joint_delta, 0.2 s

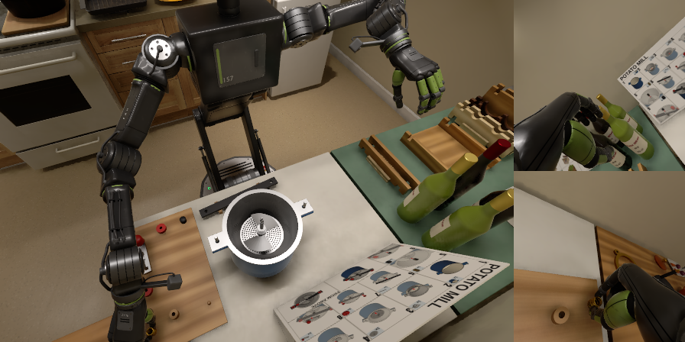R joints 52 41 -36 56 34 -61 33, 639 -470 34, 1 1 -100, 88 -48 0, 5, tips 15 32 124, 15 61 126, 7 43 74, -10 40 66, -22 39 60. L joints 140 80 -120 132 54 -64 58, 472 316 339, 45 10 -89, -89 3 -45, 51, tips 15 -14 124, 21 -80 125, 4 -80 126, -13 -80 122, -28 -82 109. Torso joints 406. Base. Camera 775 -247 759, -53 24 -81, 40 91 0

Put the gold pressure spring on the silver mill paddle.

R501513505546501467511495t502510496i502490496m500500497r500500497l501500497 L500501500500500500500499t500501500i500500500m500499500r500500500 B500500500
